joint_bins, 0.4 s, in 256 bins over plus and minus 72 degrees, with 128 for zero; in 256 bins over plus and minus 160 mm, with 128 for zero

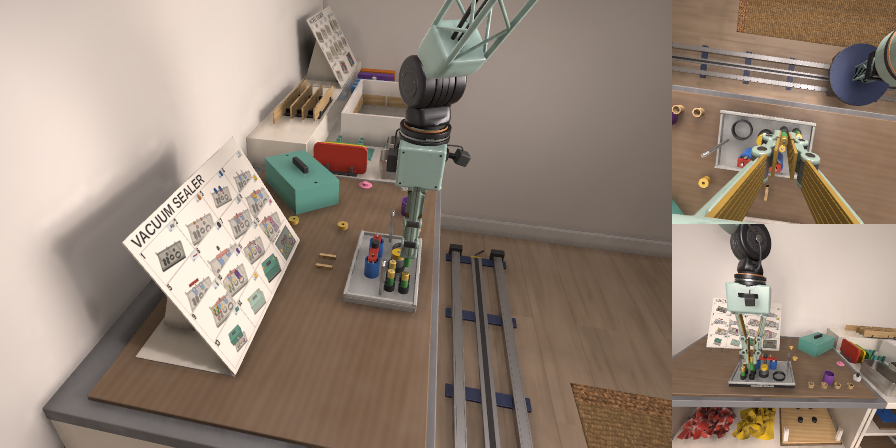R joints 56 26 114 -1 39 123, 396 -553 128, 0 -1 -100, -2 100 -1, 13. Torso joints 69. Base. Camera 387 225 674, 17 -82 -55, -97 -22 2

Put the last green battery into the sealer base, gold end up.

128 130 129 128 125 128 15 128 128 128 128
